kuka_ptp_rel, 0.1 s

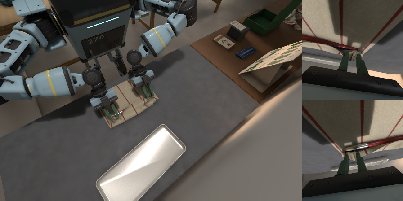R joints 120 47 -107 129 -140 76 -87, 519 -186 35, 66 -1 -75, 0 100 -1, 22. L joints 129 15 -115 115 -130 76 -68, 518 27 33, 66 -1 -75, 0 100 -1, 22. Torso joints 406. Base. Camera 814 -209 660, -37 31 -88, 58 81 5

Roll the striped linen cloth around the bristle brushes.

R: PTP_REL {A1 1.47, A2 0.29, A3 0.64, A4 -0.15, A5 4.57, A6 -0.13, A7 -1.78}
L: PTP_REL {A1 0.87, A2 0.48, A3 1.17, A4 0.25, A5 3.30, A6 -0.22, A7 -1.57}
